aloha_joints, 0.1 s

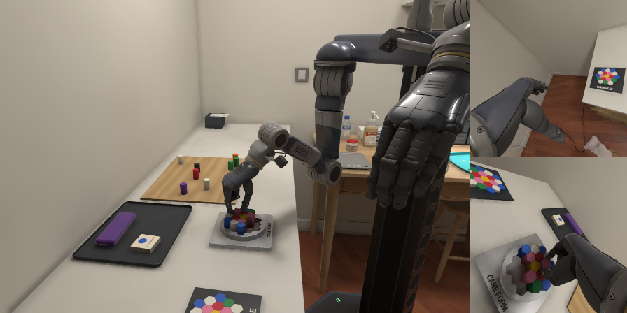R joints -18 8 18 114 -13 -84 13, 463 -226 67, 1 -2 -100, 96 -29 2, 8, tips 15 30 124, 15 62 125, 6 45 63, -10 43 56, -22 42 51. L joints 44 88 -52 89 62 -98 33, 559 240 353, 0 0 -100, -100 0 0, 96, tips 15 12 123, 21 -106 124, 4 -106 125, -13 -107 122, -28 -104 102. Torso joints 601. Base. Camera 957 401 522, -58 -74 -34, -79 62 -1
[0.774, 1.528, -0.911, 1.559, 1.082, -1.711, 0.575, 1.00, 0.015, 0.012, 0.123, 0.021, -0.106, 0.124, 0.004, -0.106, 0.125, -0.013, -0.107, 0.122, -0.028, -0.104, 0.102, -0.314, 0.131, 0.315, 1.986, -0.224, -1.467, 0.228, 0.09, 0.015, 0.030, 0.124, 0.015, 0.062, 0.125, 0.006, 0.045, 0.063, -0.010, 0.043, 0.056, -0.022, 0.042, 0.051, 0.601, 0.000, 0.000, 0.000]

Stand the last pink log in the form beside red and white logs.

[0.774, 1.528, -0.911, 1.559, 1.082, -1.711, 0.575, 1.00, 0.015, 0.012, 0.123, 0.021, -0.106, 0.124, 0.004, -0.106, 0.125, -0.013, -0.107, 0.122, -0.028, -0.104, 0.102, -0.314, 0.131, 0.315, 1.987, -0.224, -1.467, 0.228, 0.08, 0.015, 0.029, 0.124, 0.015, 0.063, 0.125, 0.006, 0.045, 0.063, -0.010, 0.043, 0.056, -0.022, 0.042, 0.051, 0.601, 0.000, 0.000, 0.000]
